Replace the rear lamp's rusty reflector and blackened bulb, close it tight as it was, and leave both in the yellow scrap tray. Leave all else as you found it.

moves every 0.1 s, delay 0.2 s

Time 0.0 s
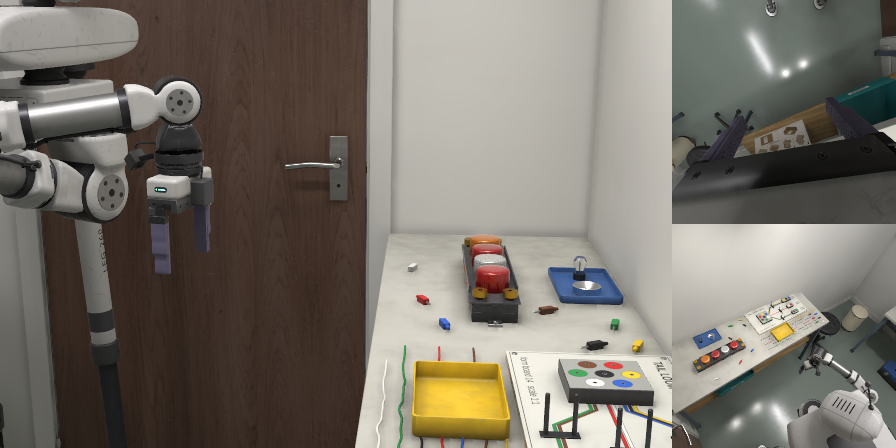C514 R448597575500600500532500595110e361553556

hold
B503501500
B513505500
B526511500
B538516500
B548520500
B556522500
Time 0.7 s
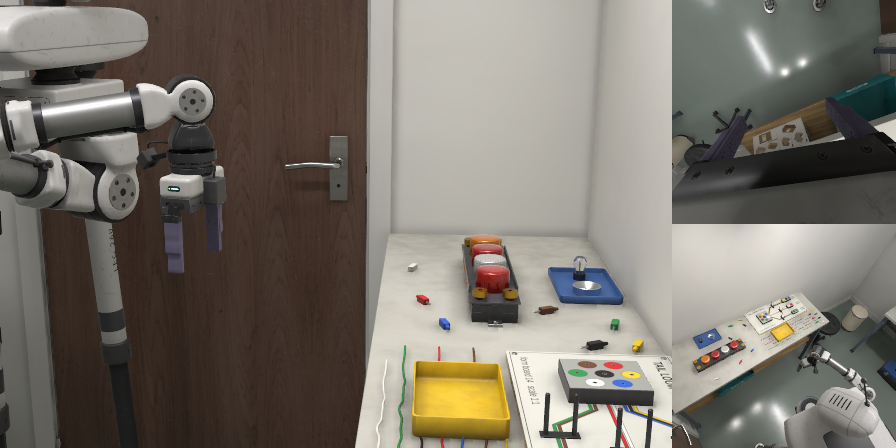C514 R455597575501600500532500595110e366553556

B560524500
B561525500
B559524500
B554522500
B546519500
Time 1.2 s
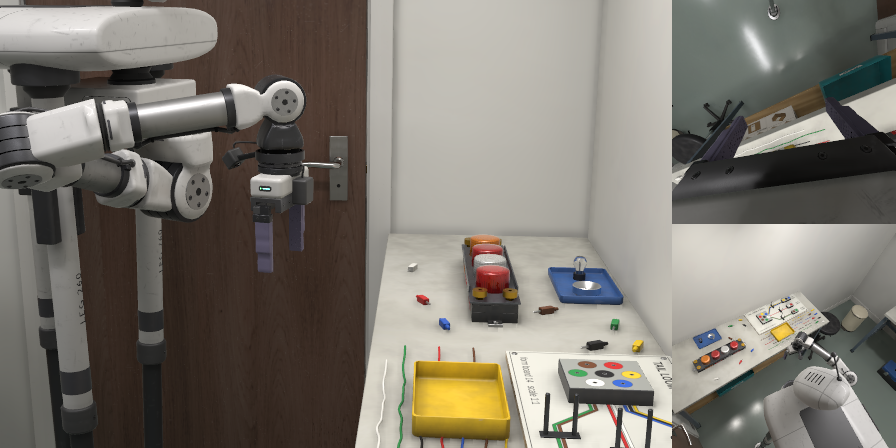C514 R486597577500600500532500595110e397553558

B535515500
B523509500
B510504500
hold
hold
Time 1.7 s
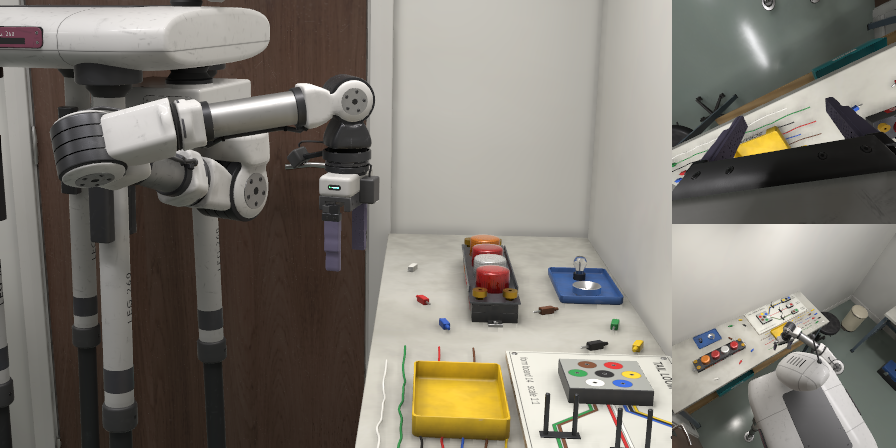C514 R507597579500600500532500595110e420553560

hold
hold
hold
hold
R509502505500517500460
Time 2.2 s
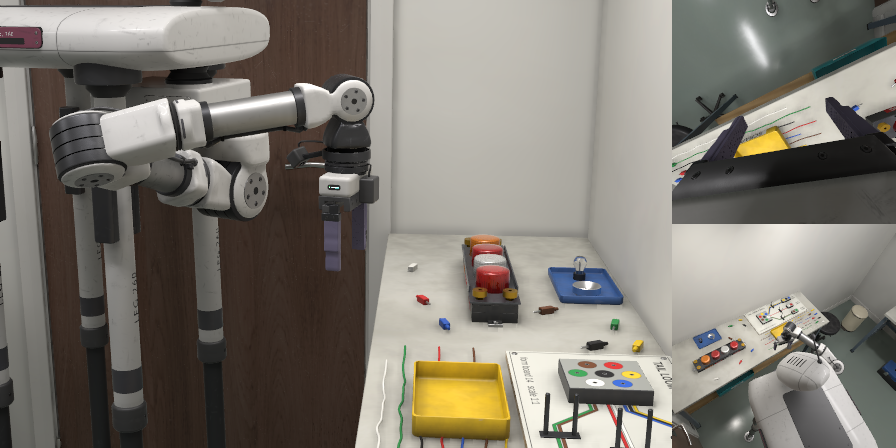C514 R507597579500600500532500595110e421553560

R519505511500535500460
R526507515500548500460e526476499
R527507516500553500500e532491491
R528507516500555500460e535498488
R529508516500555499460e537503488
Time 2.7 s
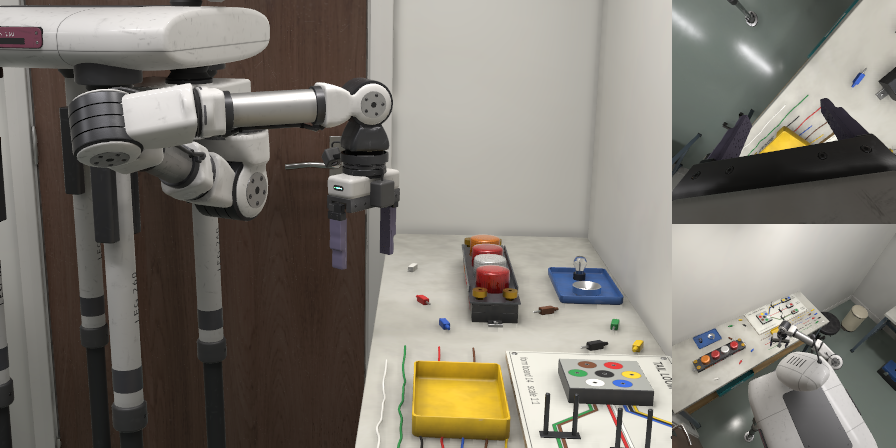C514 R515599583500600500574500567090e427546560

R530508517500556499466e538507488
R530508518500557499500e542511488
R530508518500558500500e543513489
R530509518500558500500e542509493
R530509517500558500500e540506497
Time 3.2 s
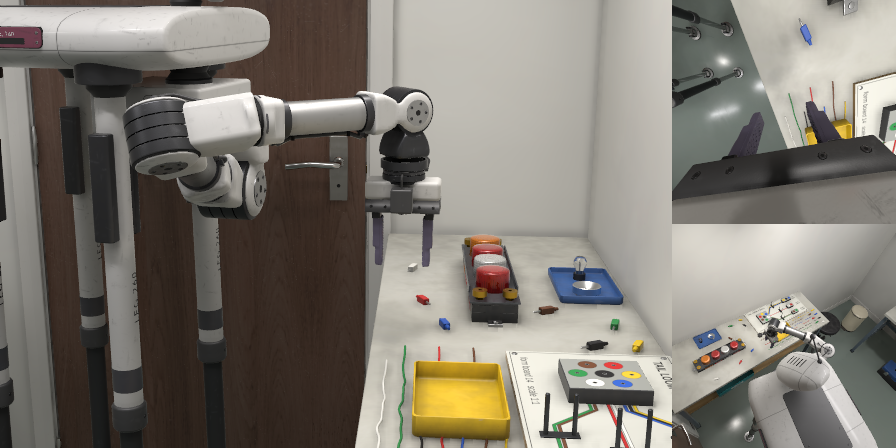C514 R530603591500600500597500475053e447548554

R530508517499558499500e539504499
R530508518499559499500e539504501
R530508518500559499500e537501504
R530508517500558499500e536501506
R530508517499558500500e537507505
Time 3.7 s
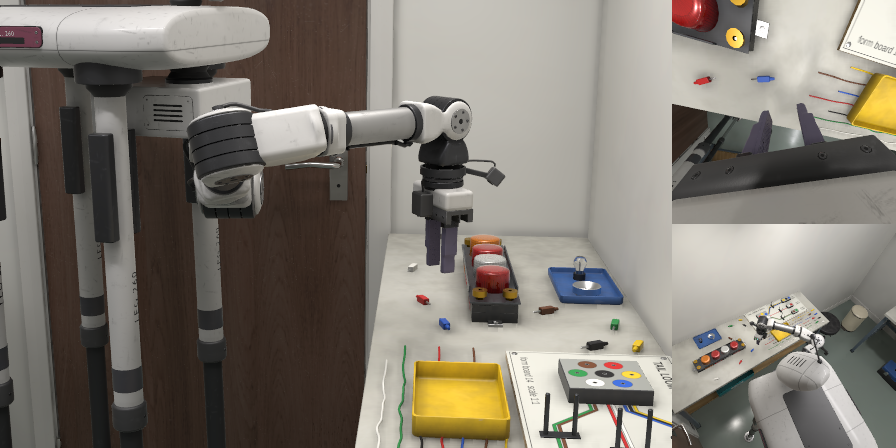C514 R545607600500600500528500404036e468551552

R529508518500558500500e536504508
R530508517500558499500e534502510
R530507517499558499500e534504511
R530508518499558499500e533501513
R529509517500558499500e530494516
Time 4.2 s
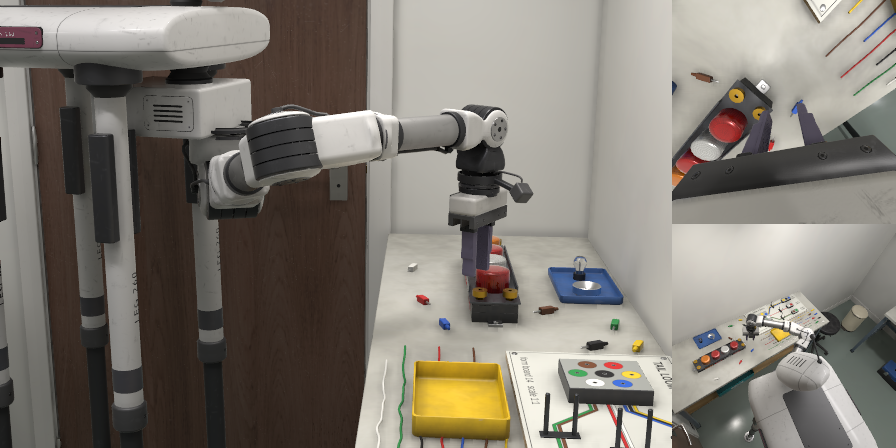C514 R561611609500600500432500426036e487552556

R529508517500558499500e530502515
R526506515500552499500e527506513
R522506513500543499500e522502513
R514503508500527499500
R505501504500511500500
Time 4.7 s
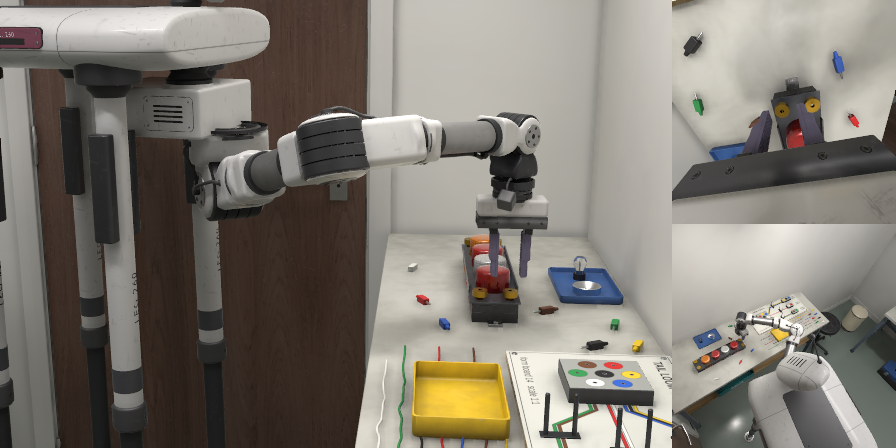C514 R575615617500600500401500514036e503554563

R501500500500502500500
hold
hold
R499500500
hold
hold
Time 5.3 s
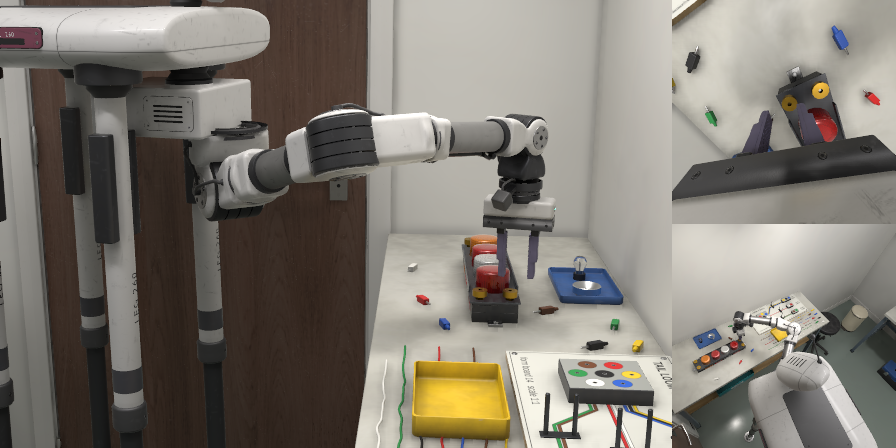C514 R578616618500600500405500530036e506553566

hold
R496509501500504500500
R493519503500507500500
R494523502500506500500
R497520501500502500464
R499513500500501500500
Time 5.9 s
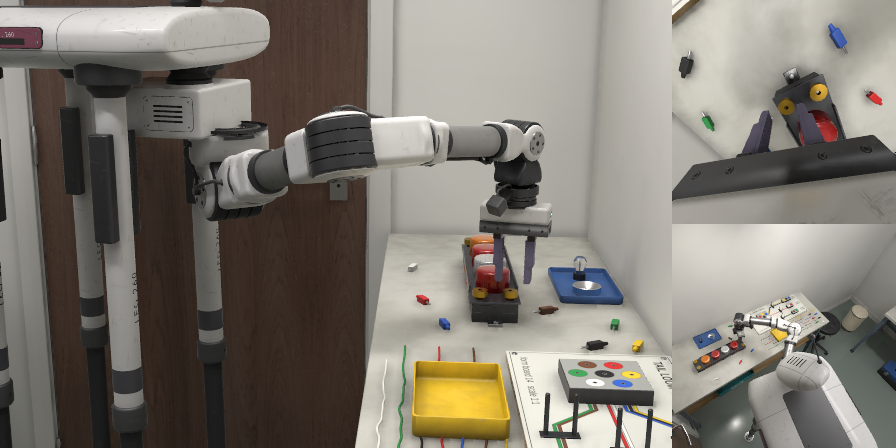C514 R576619619500600500406500535036e506554565

R500505500
hold
hold
hold
R499500500500495500500
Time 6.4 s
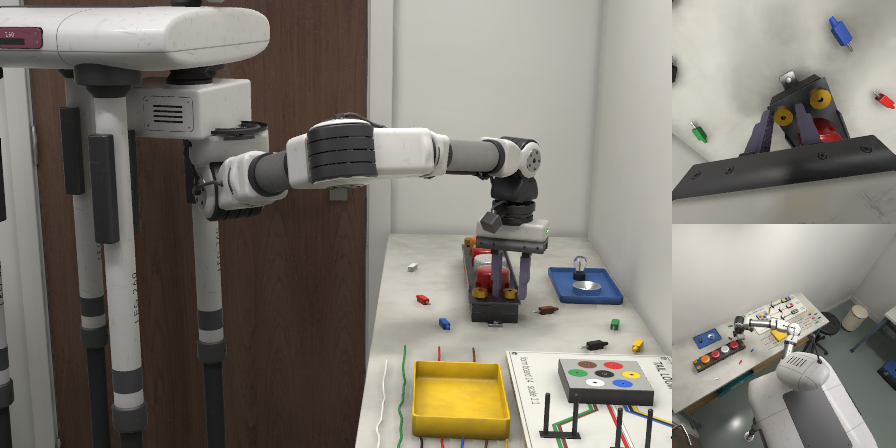C514 R576625619500600500407500537025e506556564

R499500500500475500500
R499500500500452501500
R499500501500439501500
R499500501500437501500e503516497
R499500501500437502500
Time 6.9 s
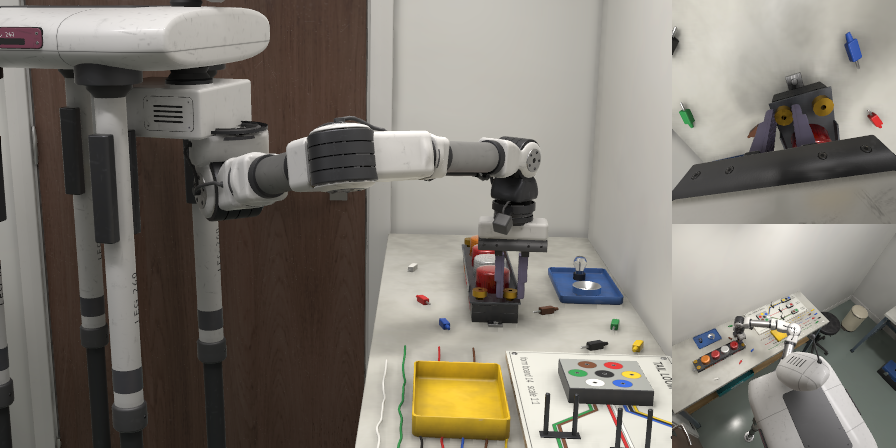C514 R576625619500600500400500505023e506558564

R499500501500437502500
R499500501500437502500
R499500501500437502500
R499500501500437502500
R499500501500437501500
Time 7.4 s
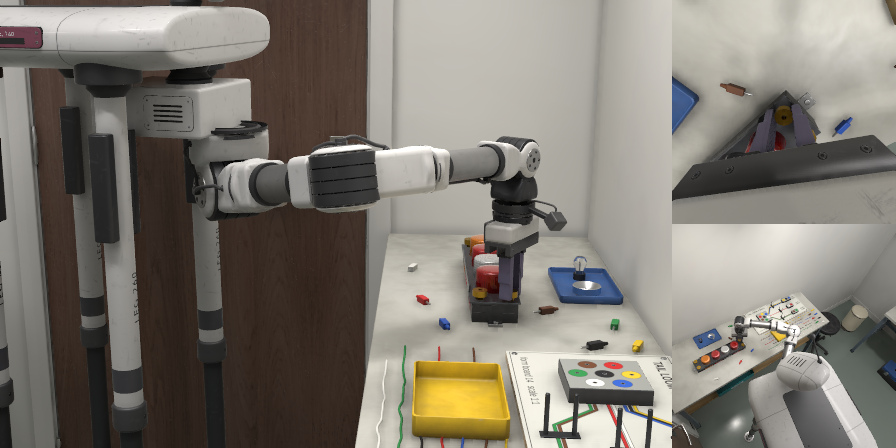C514 R576625619501600500451500413023e507564562

R499500501500436501500e502512499
R499500501500436501500
R499500501500437502500
R499500501500437502500
R499500501500437502500
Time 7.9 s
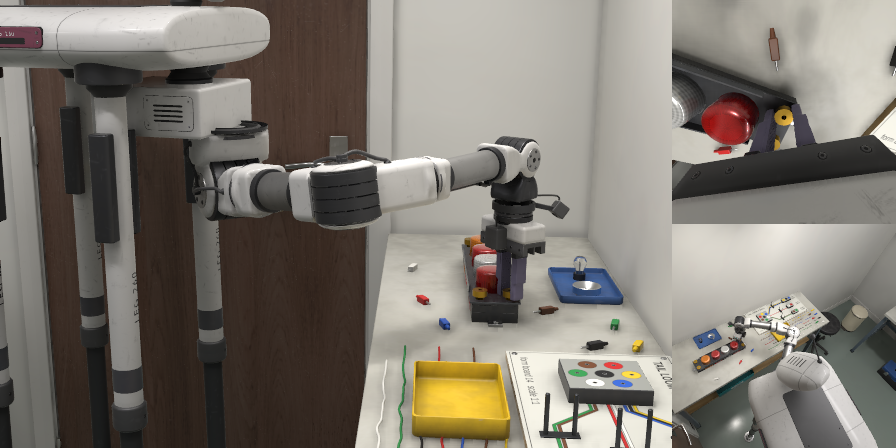C514 R576624619501600500557500418023e508569561

R499500501500436501500
R499500501500436502500e502510500
R499500501500437502500
R499500501500437502500
R499500502501437502500
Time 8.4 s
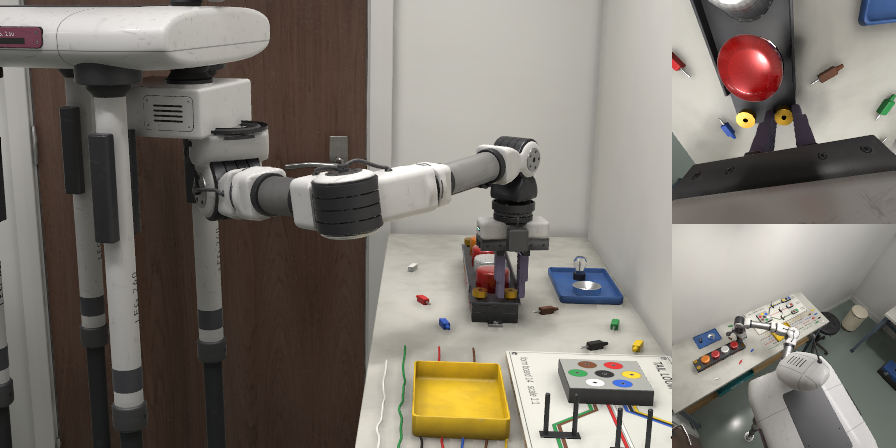C514 R576624619501600499599499516023e508573561

R499500501500437502500
R499500501500437502500
R499500501500436502500e502507501
R499500501500440502510
R499500502499461502507
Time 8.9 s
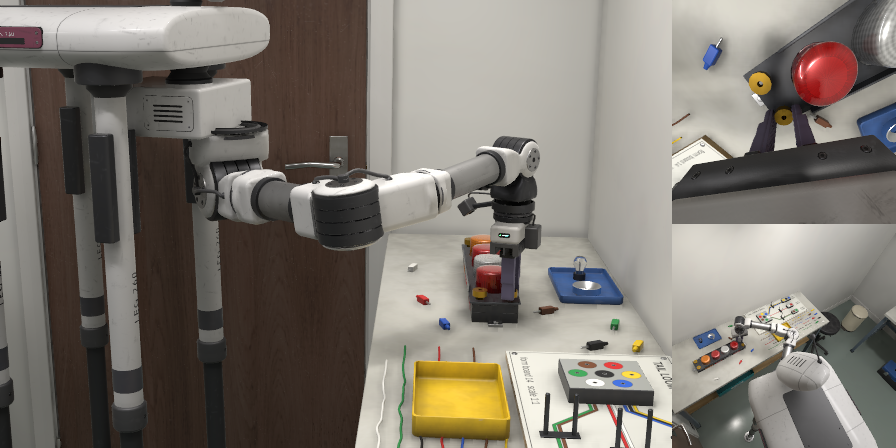C514 R576624619501600500530499595023e508576561

R499500502499484501500
hold
hold
hold
hold
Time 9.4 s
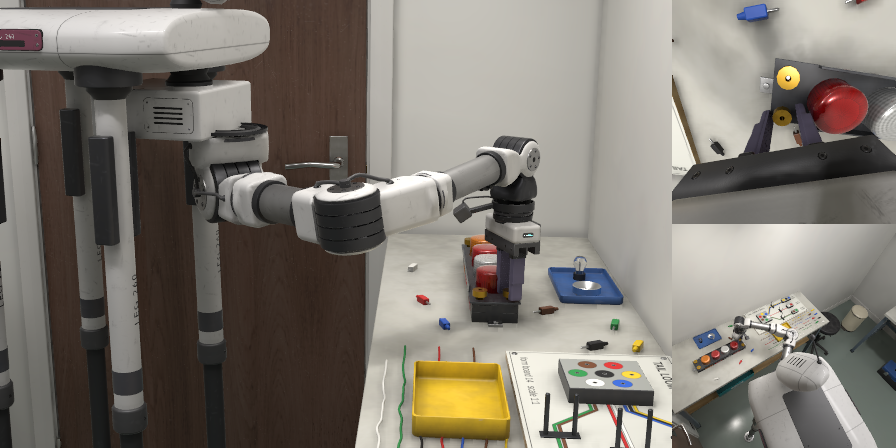C514 R576624620500600500473500596030e509578562

hold
R500500499500524500500
R500500499500549500500
R500500499500562499500
R500500500500563499500e500498500
R500500500500563500500
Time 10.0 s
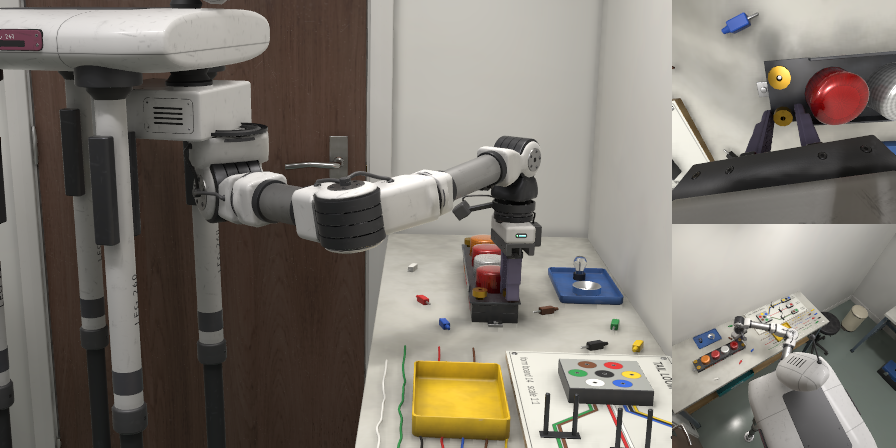C514 R576624619500600500506500600030e509577562

R500501500500563500500
R500501500499562499500
R500500500499562499500
R500499500499563499500
R500499500500563499500
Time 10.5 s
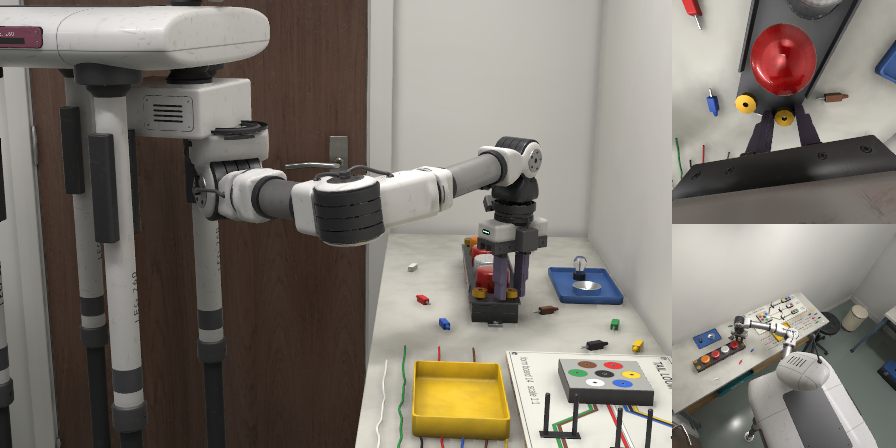C514 R576625619500600500592500539030e509574562

R500500500500563499500
R500500499500563500500
R501500499500563500500
R501500500499562499500
R500500500499562499500
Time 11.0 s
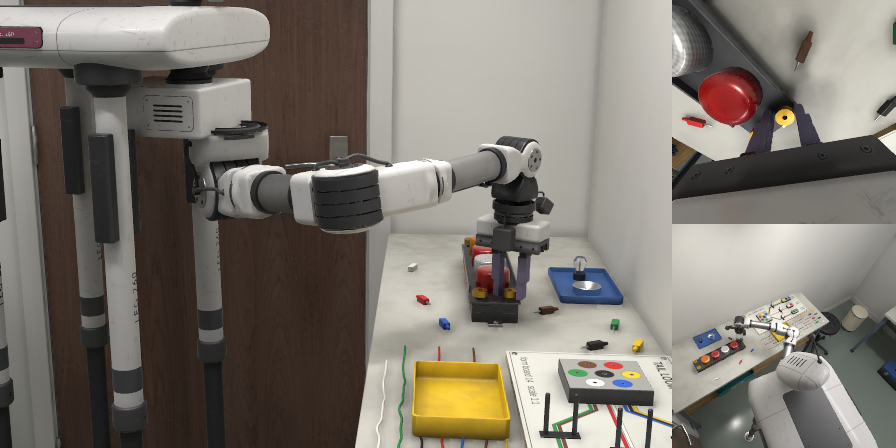C514 R576624619499600500576501435030e508570562

R500500500499563499500e498493500
R500500499500563499500
R500500499500563499500
R501499500500563499500
R500500500500562500500
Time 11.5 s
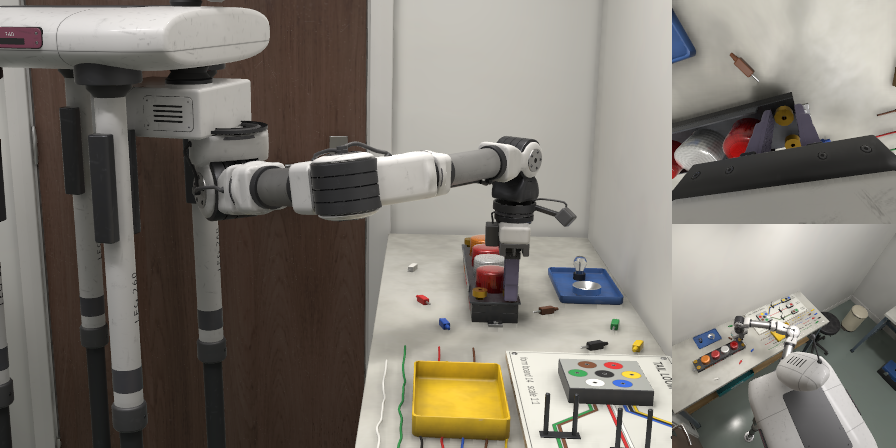C514 R576625619500600500476500403030e508566562

R500500500499562500500
R500500499499563499500
R501499500500563499500
R501499500500559499470
R500500500500538500500e500494502
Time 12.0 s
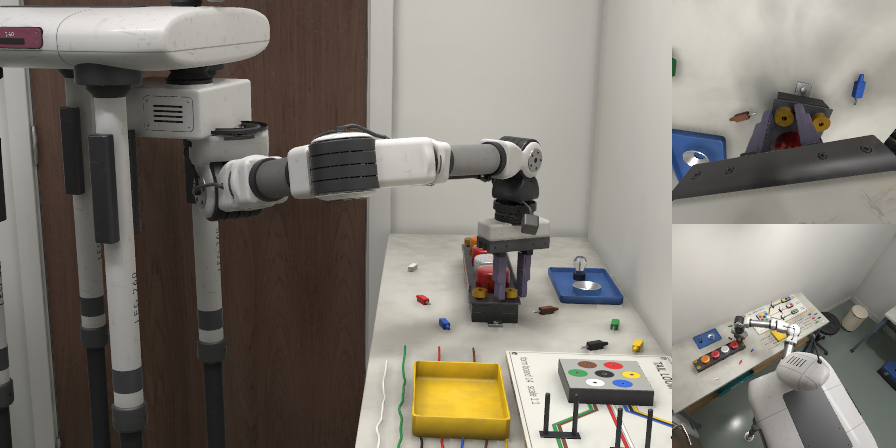C514 R576625619500600500402500479030e507559563

R500500500500511500500
R500500500500477500500
R501500499500452500500
R501500499500439501500
R501500499500436501500
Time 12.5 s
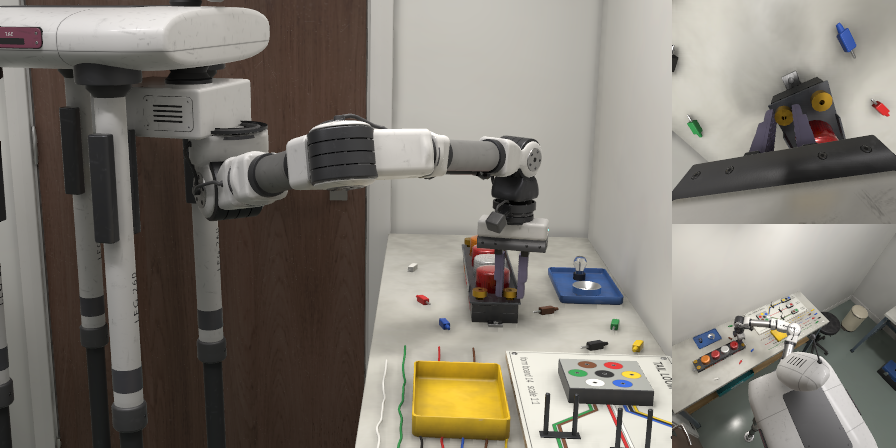C514 R576624619500600500402500522023e507557564

R501500499500436501500e502515497
R501500499501436501500
R501500499501436501500
R500500499500436501500
R500500499500435501500
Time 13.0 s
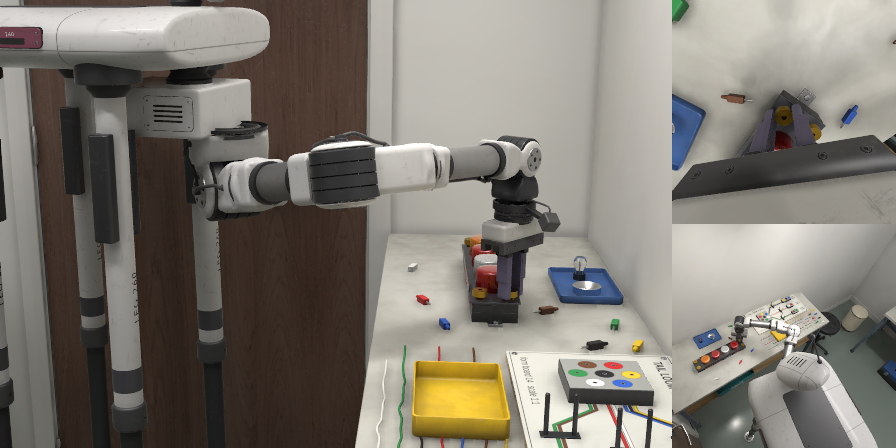C514 R576624619500600500435500424023e507563562

R500500499500435501500
R500500499500437501500e502512499
R500500499500437501500
R500500499500437501500
R500500499501437501500
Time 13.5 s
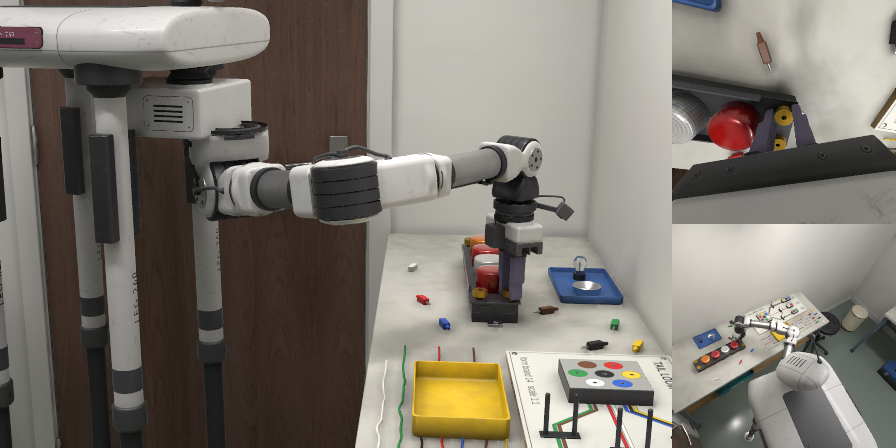C514 R576624619500600500541500409023e508568562

R500500499501437501500
R500500499501437501500
R500500499500437501500
R500500499500437501500e503510501
R501500499500437502500
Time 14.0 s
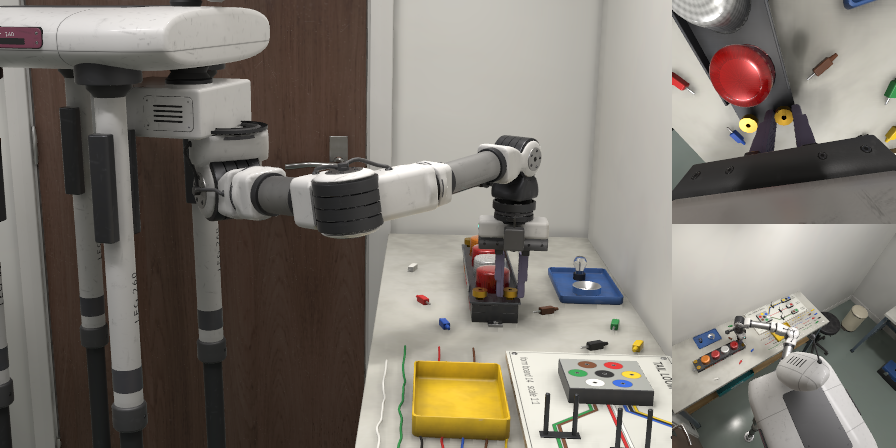C514 R576624619500600500600500497023e508572561

R501500499500437502500
R501500499500437501500
R501500499500436501500
R501500499500436501500
R501500500500441501510
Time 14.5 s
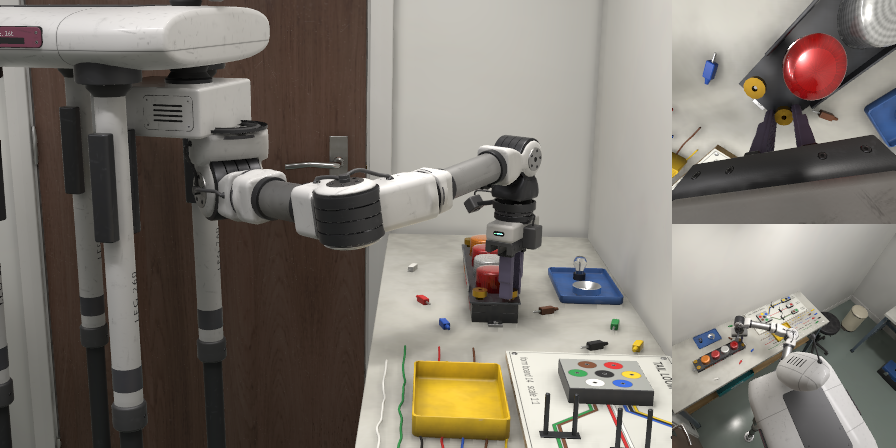C514 R576624619500600500547500588023e509576561

R501500500500462500507
R501500500500484500500
hold
hold
hold
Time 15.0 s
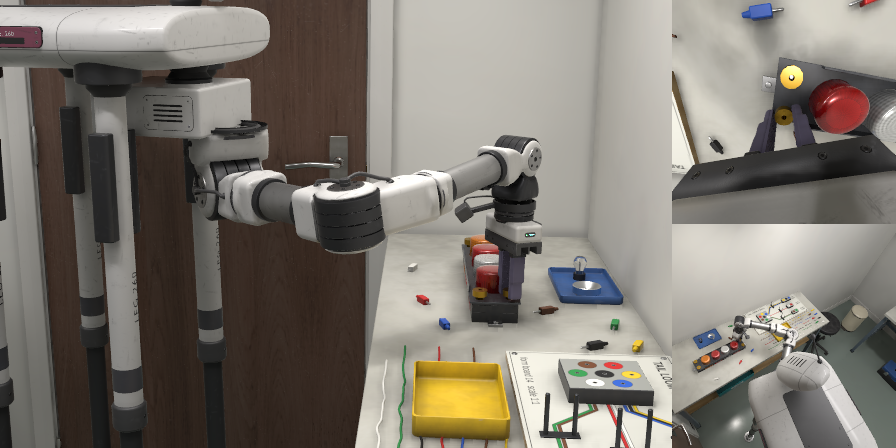C514 R576624619500600500470500596023e509577562

R500500500
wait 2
R500500500500525500500e500501500
R500500500499549500500
R500500500499562499500
R500500500499563499500
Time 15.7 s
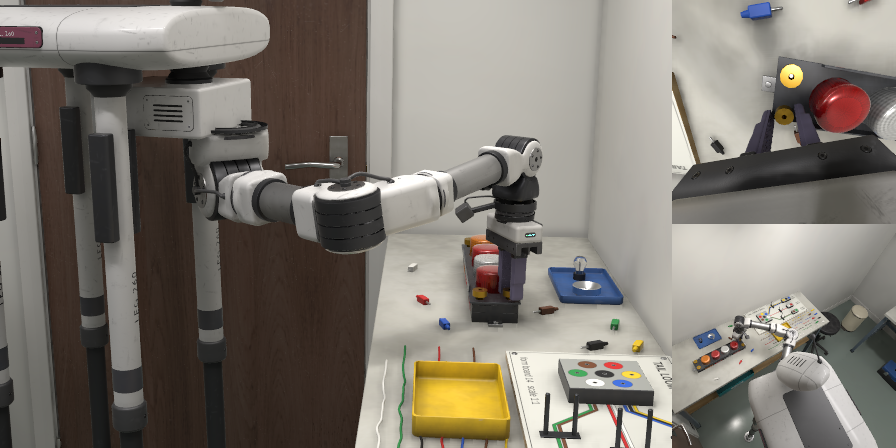C514 R576624619500600500481500598030e509577562

R499500500500563499500
R500501500500563499500e500499500
R500501500500563499500
R500500500500563499500
R500500500500563499500
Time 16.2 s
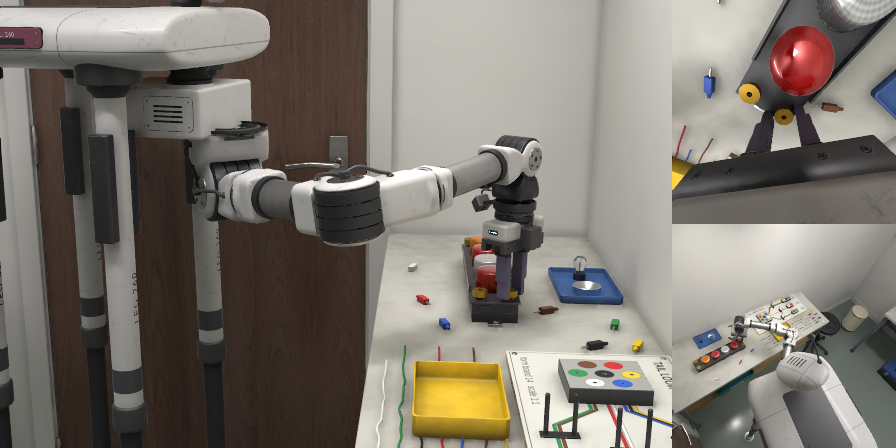C514 R576624619500600500579500561030e509575562

R500500500500563499500
R500500500500563500500
R500500500500563500500
R500500500499563499500
R500500499499563499500
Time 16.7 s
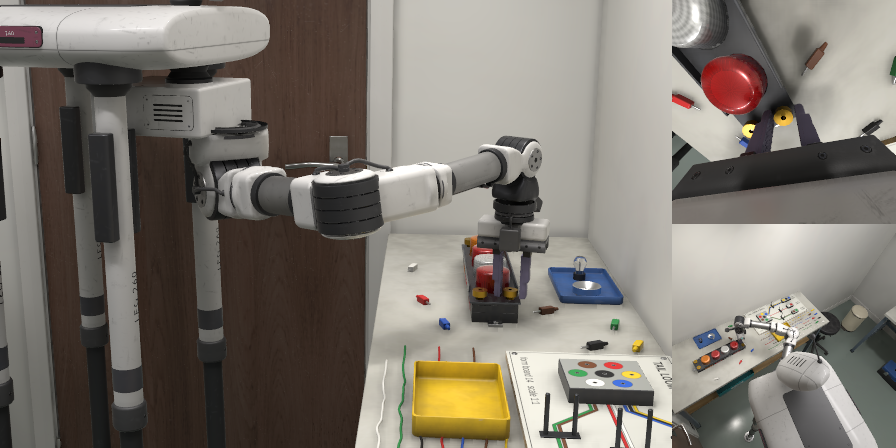C514 R576624619500600500590500456030e508572562

R500499500500563499500
R500500500500563499500
R500500500499563499500
R500500500500563500500
R500500500500563500500
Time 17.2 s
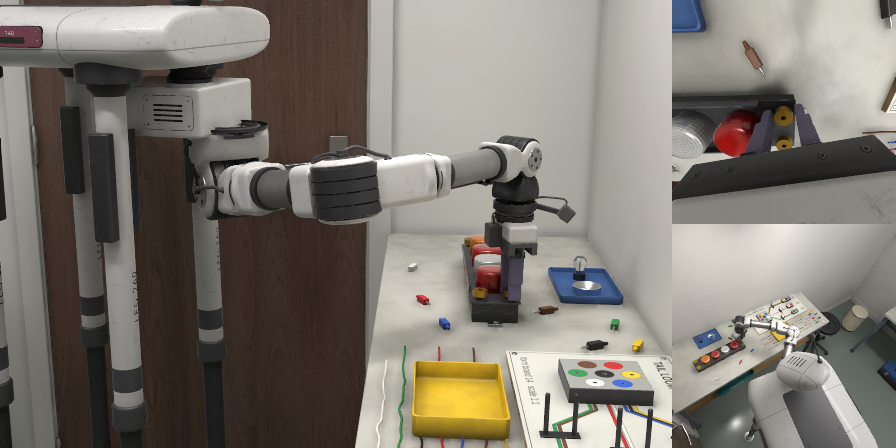C514 R576624619500600500500500400030e508567562

R500500499500563499500
R500500500499563499500e499490502
R500500500499563499500
R500500500500563499500
R500499500500559499470
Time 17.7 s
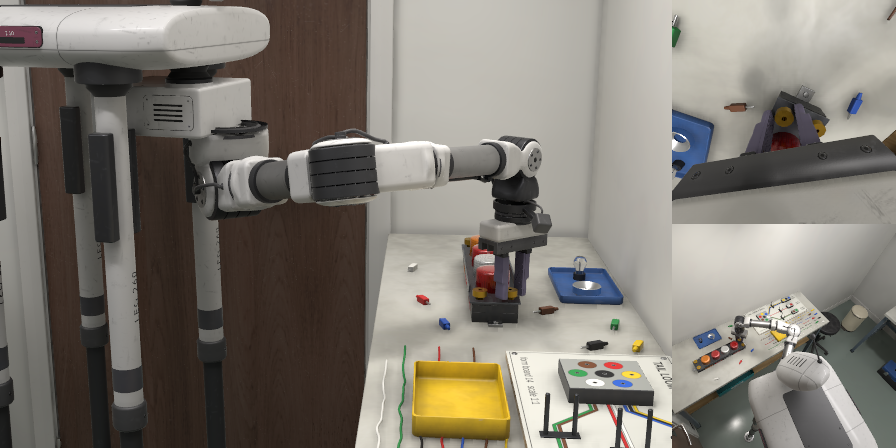C514 R576624619500600500410500456030e507561563

R500500500500538500500
R501500500500511500500
R500500500500478500500
R501500500501453500500
R501500500501439501500
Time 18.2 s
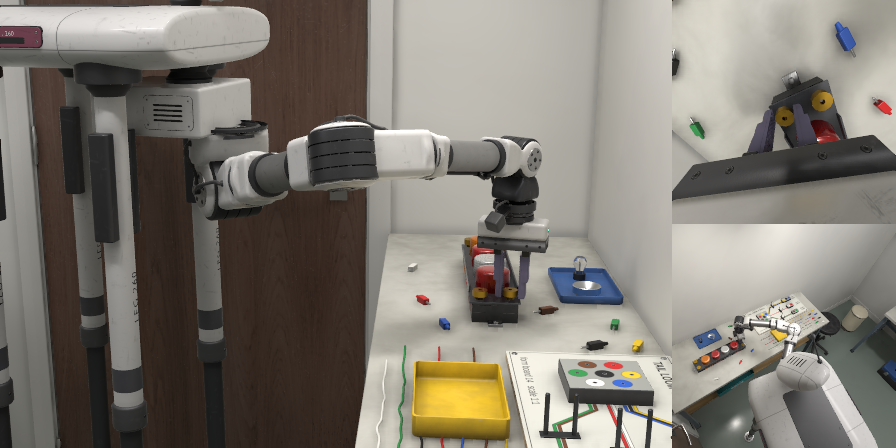C514 R576624619500600500405500531024e507557564

R501500500500436501500e502516497
R501500500500436501500
R500500500500437501500
R500500500500437501500
R500500500500437501500
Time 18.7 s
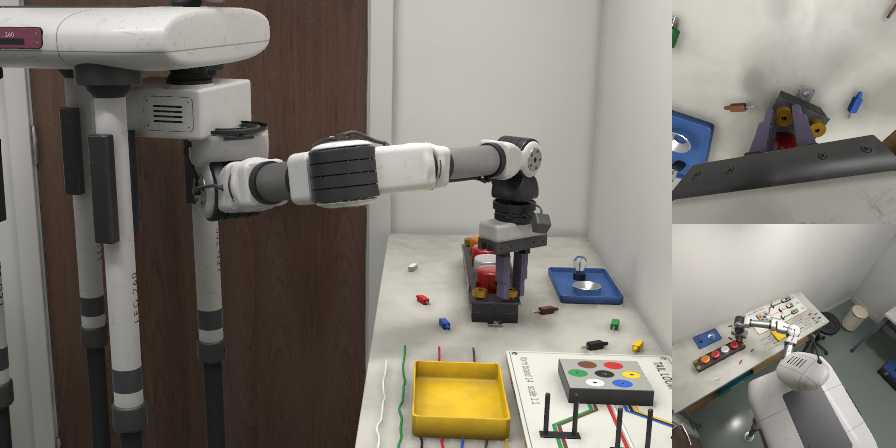C514 R576624619500600500422500438023e507563563

R500500500500437501500
R500500499500437501500
R500500499500437501500e502512499
R500500499500437501500
R500500499500437501500
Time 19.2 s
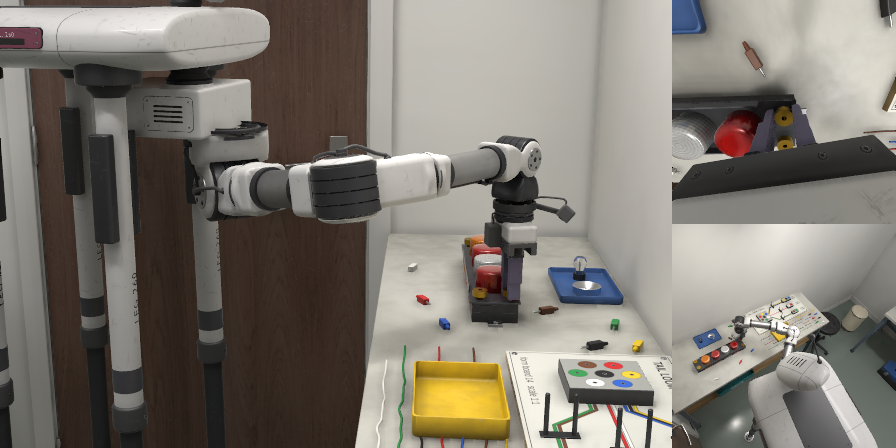C514 R576624619500600500521500402023e508568562

R500500499500437501500
R500500499500437501500
R500500499500437501500
R500500499500437502500e503509501
R500500499500437502500
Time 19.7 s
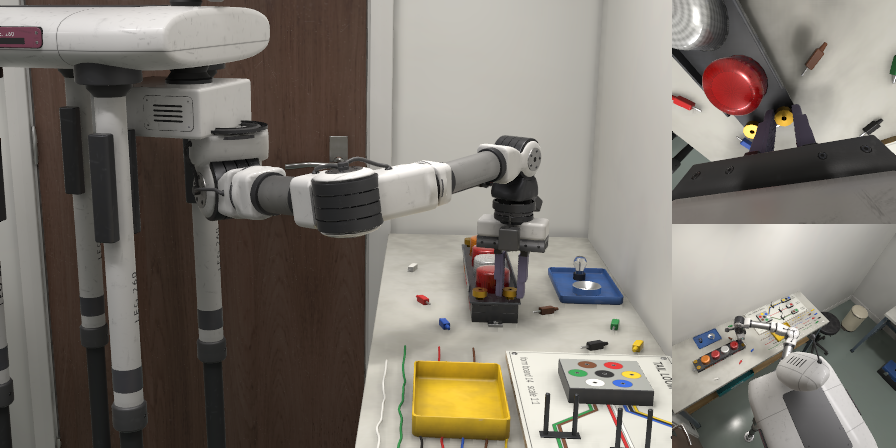C514 R576624619501600500597499476023e508572561

R501500499500437501500
R501500499500437501500
R501500499500437501500
R501500499500437501500
R501500499500437501500e502506501
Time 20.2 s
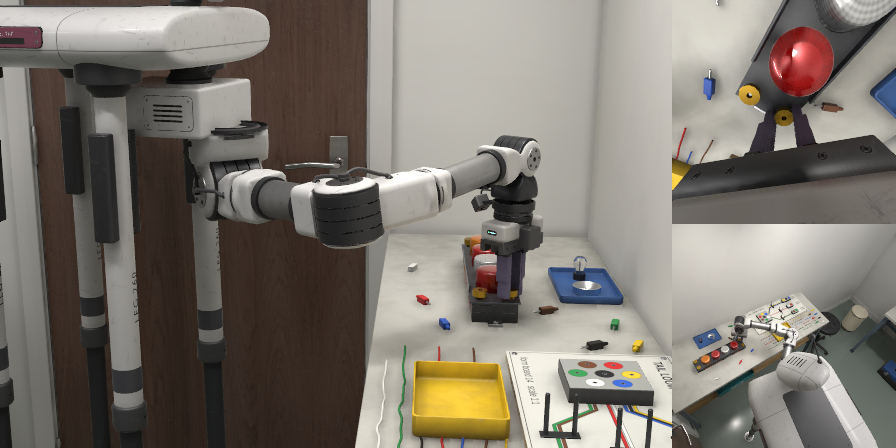C514 R576624619501600500564500577023e509576561

R501500499500441501510
R501500500500461501507
R501500500499484500500
hold
R500500500500500500500
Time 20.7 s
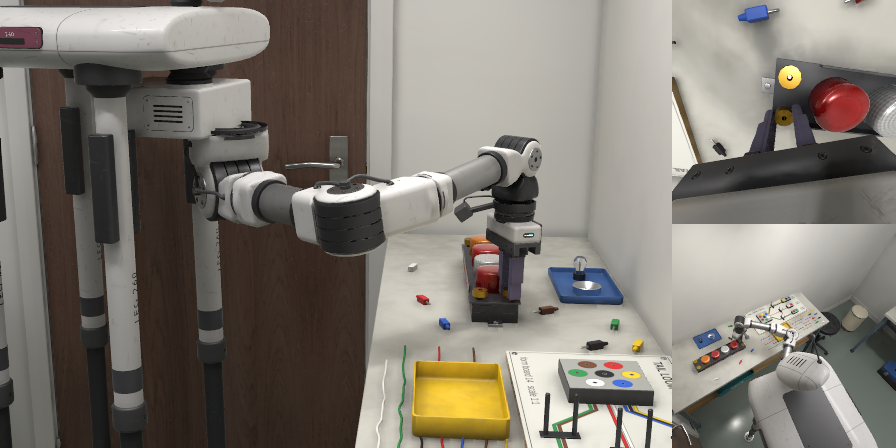C514 R576624619500600500471500596029e509578561

hold
hold
hold
hold
R500500500500524500500
R500500500500549499500
